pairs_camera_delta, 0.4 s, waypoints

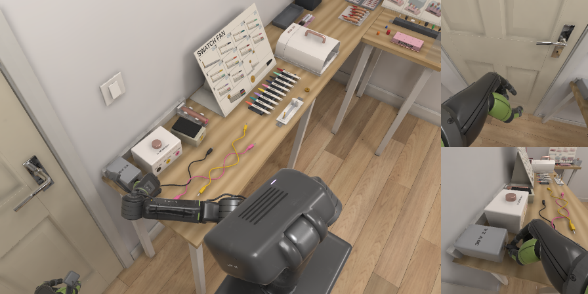R -282 130 1259, -45 16 88, 67 -59 45, 0, tips 14 37 123, 16 57 125, 6 45 63, -10 43 56, -22 41 51. L -385 343 902, 7 0 100, 99 10 -7, 17, tips 15 -24 124, 15 -69 125, 6 -44 74, -10 -40 66, -21 -39 59. Base. Camera 1119, 1 -60 -80

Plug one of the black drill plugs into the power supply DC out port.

R: position x=-6 y=-4 z=+1 rotation rx=+0.2 ry=-0.4 rz=+0.0 grip=+1 thumb thumb_x=+7 thumb_y=+27 thumb_z=-12 index index_x=+6 index_y=-30 index_z=-15 middle middle_x=+0 middle_y=+0 middle_z=+0 ring ring_x=+0 ring_y=+0 ring_z=+0 little little_x=+1 little_y=-1 little_z=+1 | L: position x=-1 y=+0 z=+1 rotation rx=-0.1 ry=+0.0 rz=+0.0 grip=-1 thumb thumb_x=+0 thumb_y=+0 thumb_z=+0 index index_x=-1 index_y=+0 index_z=+0 middle middle_x=+0 middle_y=+0 middle_z=-1 ring ring_x=+0 ring_y=+0 ring_z=-1 little little_x=+0 little_y=+0 little_z=+0 | base forward=+0 left=+0 turn_left=+0.0
